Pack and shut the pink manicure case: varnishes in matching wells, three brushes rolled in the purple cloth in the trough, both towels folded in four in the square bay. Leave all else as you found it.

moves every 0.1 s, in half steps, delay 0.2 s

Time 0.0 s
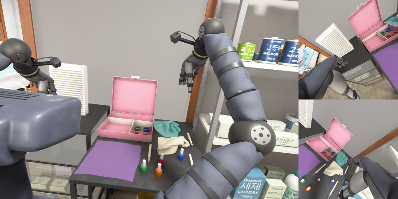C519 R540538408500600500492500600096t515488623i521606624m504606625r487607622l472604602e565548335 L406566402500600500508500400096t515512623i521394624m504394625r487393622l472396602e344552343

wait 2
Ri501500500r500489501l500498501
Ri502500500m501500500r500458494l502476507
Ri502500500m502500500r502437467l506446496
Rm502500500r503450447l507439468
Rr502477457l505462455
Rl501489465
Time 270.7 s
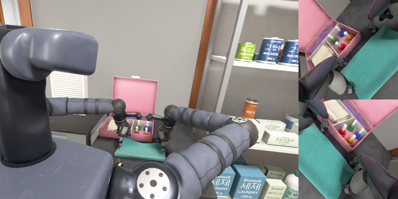C519 R528629434505596473484528595052t515513625i523581625m506580625r490540566l478539559e576560359 L478629437492596474472472408053t515487624i524420625m506419625r490460566l478461559e397573403

R501484504517500503500 L499482506517500496500
R501480504517502503500 L501478504518500495500e484480499
R501472502517500503500 L500474503518500495500
R500466500520500503500 L498468501518500495500
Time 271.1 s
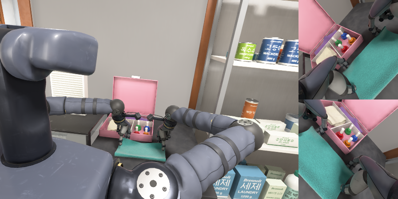C519 R528626436503599483484517597052t515513625i523581625m506580625r490540566l479539559e579560356 L478626439495599484472483406053t515487624i524420625m506419625r490460566l478461559e394571403

R500462497520500503500 L498462497517500493500
R499462496517500503500 L498462494515500494500
R499476496 L499476496510500498500
R499494498503500500500
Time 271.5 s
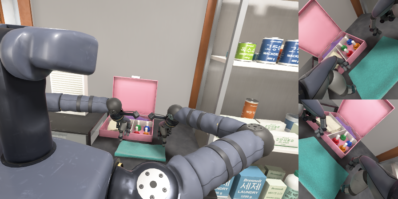C519 R528619436500600497484503599052t515513625i523581625m506580625r490540566l479539559e582560349 L478619439500600497471497404053t515487624i524420625m506419625r490460566l478461559e390567403

R500500500
hold
R502498499 L499498498500502500500
R513492494 L498496494500514500500
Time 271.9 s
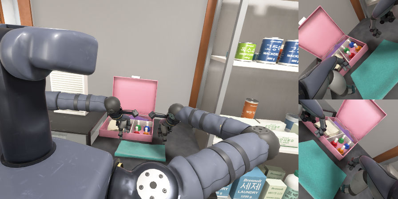C519 R528617436500600500484500599052t515513625i523581625m506580625r490540566l479539559e582560349 L478617439500600500471500404053t515487624i524420625m506419625r490460566l478461559e390567403

R523486491 L497496492502528499500
R529482489 L496496491502534499500
R531480488 L496494491502536499500
R530480486 L496494491503536498500e469498495
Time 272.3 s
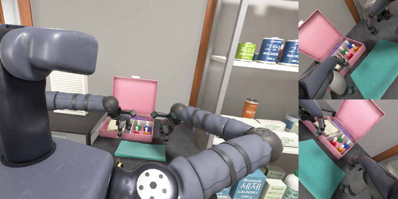C519 R532615434500600500484500599052t515513625i523581625m506580625r490540566l479539559e584561345 L478616438501600501458501409053t515487624i524420625m506419625r490460566l478461559e386567402

R530480486e509498474 L496496491503536498500
R531480488 L496494491503536498500
R531480488 L496494491500536497500
R528484488 L497496492500536497500
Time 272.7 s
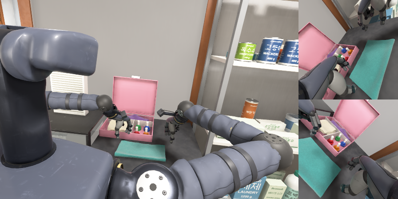C519 R538610432500600500484500599052t515513625i523581625m506580625r490540566l479539559e586561339 L477615436502600503436503424053t515487624i524420625m506419625r490460566l478461559e379568401

R527484486 L500500493500536497500
R525486487 L498502494502536499500
R522488487 L498504494502536499500
R521490485 L498506494500536497500
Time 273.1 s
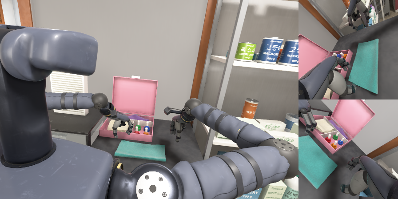C519 R545607429500600500484500599052t515513625i523581625m506580625r490540566l479539559e588563334 L477615434504600503417505444053t515487624i524420625m506419625r490460566l478461559e376571401

R521490485 L500508493500534497500
R521490485 L499506496500534497500
R521490485 L499506496499536498500
R521492485 L501506494499538498500e508518501
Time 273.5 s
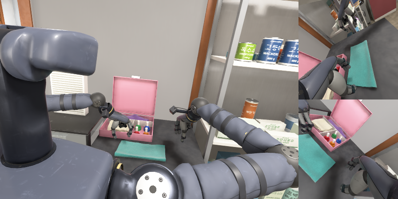C519 R549605426500600500484500599052t515513625i523581625m506580625r490540566l479539559e589564330 L477616433507600502406507467053t515487624i524420625m506419625r490460566l478461559e375575400

R521492485 L501508494502536499500
R521490485 L501506494502536499500
R520492486 L499506496500534497500
R511494492 L499502498499520498500
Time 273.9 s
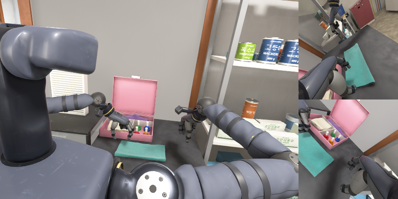C519 R554603423500600500484500599052t515513625i523581625m506580625r490540566l479539559e590566326 L477617432508600501400508494053t515487624i524420625m506419625r490460566l478461559e377580401

R503498498 L499502498
hold
hold
L501518502
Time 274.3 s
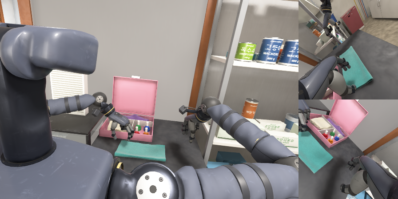C519 R556602421500600500484500599052t515513625i523581625m506580625r490540566l479539559e591566324 L477618431509600499401509506053t515487624i524420625m506419625r490460566l478461559e379581401

L503536500
R500500500 L503546500
L502546503502500499500
L501544502e502518499
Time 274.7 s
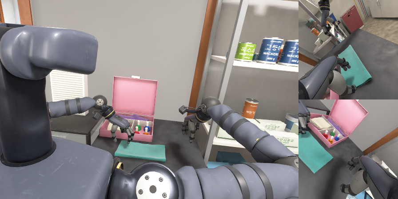C519 R556602421500600500484500599052t515513625i523581625m506580625r490540566l479539559e591566324 L477624431509600499401509506053t515487624i524420625m506419625r490460566l478461559e379585401

L502540499e502514499
L501528502500500500500
L500518500
L500510500
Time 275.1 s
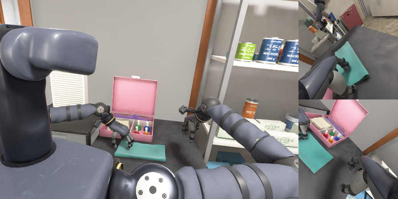C519 R556602421500600500484500599052t515513625i523581625m506580625r490540566l479539559e591567324 L478632431509600499401509507053t515487624i524420625m506419625r490460566l478461559e379588400

Lt500499500
hold
Lm501500501
Lt500495500i500504500m500504501
L500506500500500503500t500488500i500512500m500512500
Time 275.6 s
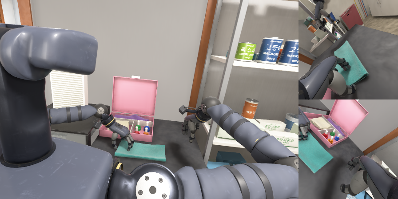C519 R556602421500600500484500599052t515513625i523581625m506580625r490540566l479539559e591567324 L478633431509600499401509507053t515487624i524420625m506419625r490460566l478461559e379589400

Li500512500m500512500
L497506500500500503500t500489500i500507500m500508500
L497506500t500493499i499504499m500504499r500500499
L497508500501500504500t501485496i499509498m500508497r500500497l501500497
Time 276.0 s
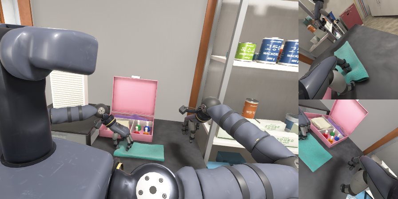C519 R556602421500600500484500599052t515513625i523581625m506580625r490540566l479539559e591567324 L478633431508600499401508507031t515476624i524430625m506430625r490460566l478461559e380588400

Lt502479493i498513497m500512496
L497506500501500504500r500500497
Lt501489497i499507499m499507499r500500497l501499498
L498506501500500503500t501495499m499504500l501499498
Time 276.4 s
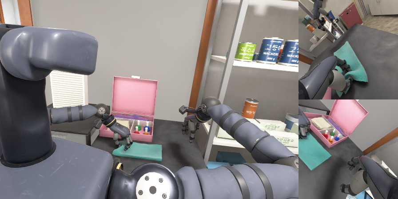C519 R556602421500600500484500599052t515513625i523581625m506580625r490540566l479539559e591567324 L478633431507600500400507507007t516461620i523439624m506439622r490460563l479461556e380588401

Lt500499500i500503500m500503500r500500497l500500498
Lt500501501m500502500l500500498
Lt500502501i501501500r500499497l500500498
L497506500t500503502m500500501l500499498
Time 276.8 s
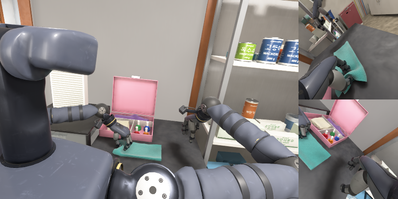C519 R556602421500600500484500599052t515513625i523581625m506580625r490540566l479539559e591567324 L478633431506600500400506507008t516462622i523439624m506439623r490460560l479460554e381588401

Lt500503501l500499499
Lt500503501i500500501r500499501l500500501
Lr500500503l500501503
Lt500502501r500500503
Lr500501503l500500503
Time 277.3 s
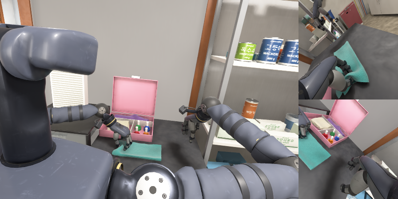C519 R556602421500600500484500599052t515513625i523581625m506580625r490540566l479539559e591567324 L478633431506600500400506506012t516466623i523440625m506439624r490458559l479460554e381588401

Lt500494498i500503499m500503499
Lt501485495i499507498m500507498r499500500l501500500
Lt502477491i498511496m500511496r499499498l501499498
Lt502480492r500500497
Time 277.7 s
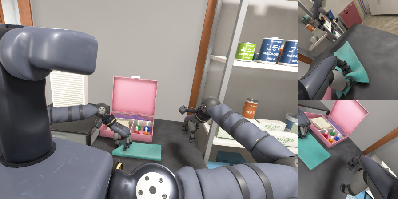C519 R556602421500600500484500599052t515513625i523581625m506580625r490540566l479539559e591567324 L478633431506600500400506506007t515464623i523441625m506441624r490459562l478460556e381588401

Li499510496r500499497l500500498
Lm499509496r500499497l500500498
Lt502480492l500500498
Li498510497m499510496r500499498l500499498
